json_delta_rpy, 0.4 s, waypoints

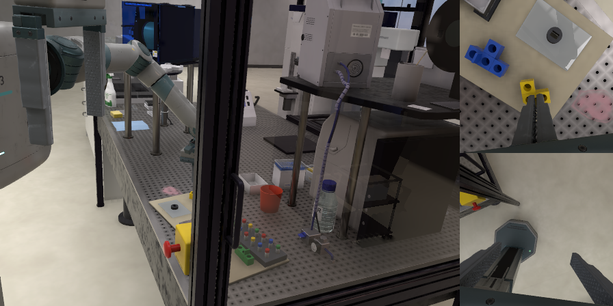R 359 -218 1446, 0 0 -100, 0 -100 0, 128. L 341 727 911, 0 0 -100, -100 10 0, 3. Base. Camera 623 -692 1597, -11 93 -34, 99 14 7

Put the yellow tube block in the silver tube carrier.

{"right": {"position": {"x": 0.0, "y": 0.2, "z": 0.0}}, "left": {"position": {"x": 0.5, "y": -1.4, "z": 28.4}, "rotation": {"roll": -0.1, "pitch": 0.1, "yaw": 0.0}, "grip": 0.00}, "base": {"forward": -0.2, "left": 0.0, "turn_left": 0.0}}
